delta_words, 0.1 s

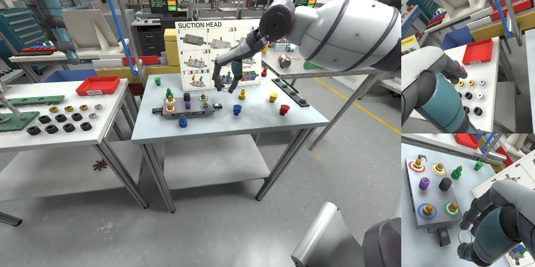R 101 285 551, 0 100 1, -83 0 56, 23, tips 22 35 153, 34 79 155, 9 78 155. L -333 111 410, 0 100 0, 62 0 -78, 119, tips 22 14 152, 30 -130 154, 6 -130 154. Base. Camera 376, 0 71 71, 100 0 0

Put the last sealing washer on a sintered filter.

R left 48 near 31 tipnear 1 ccw 5 close 15t501508498i499497499m500496498 L right 0 tipaway 0
